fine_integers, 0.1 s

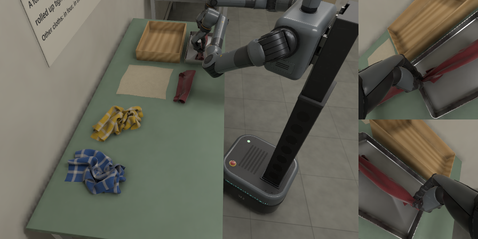R 674 -263 81, -27 -15 -95, 83 47 -30, 0, tips 17 36 125, 24 52 125, 6 50 125, -14 43 57. L 558 -46 87, -28 -16 -95, -83 -46 32, 0, tips 16 -37 125, 24 -51 125, 6 -48 125, -13 -41 60. Base. Camera -157 1144 963, 40 -55 -73, -80 -60 1
67379,-26272,8077,-14868,-25554,3924,0,1663,3614,12454,2388,5189,12538,560,5038,12494,-1358,4310,5654,55834,-4584,8743,24555,-14474,-2354,0,1617,-3692,12465,2377,-5052,12496,560,-4788,12490,-1336,-4144,5972,0,0,0

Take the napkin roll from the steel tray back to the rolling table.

67612,-26113,7343,-15030,-25826,3425,0,1875,5396,11798,2296,4171,12161,560,4255,12081,-1350,4319,5657,56446,-4315,8427,24736,-14591,-2112,0,1708,-4649,12186,2277,-4458,12294,560,-4456,12326,-1349,-4141,5982,-6,0,-3
